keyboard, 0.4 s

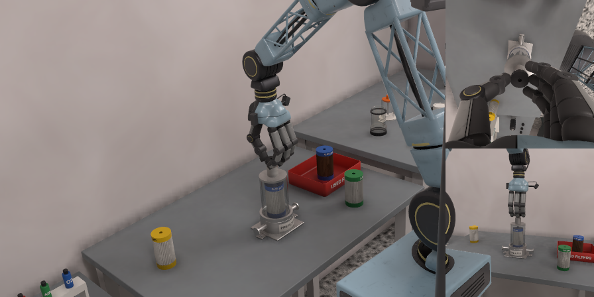R 58 731 1486, 1 100 -1, 74 -1 -68, 35, tips 0 -30 176, 30 19 177, 0 28 179, -30 19 177. Camera 966, -5 42 91, 99 11 0

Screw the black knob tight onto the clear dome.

> s1 k1 q36 z15 thumb 0 -10 0 index 0 12 1 middle 0 7 0 ring 0 12 1
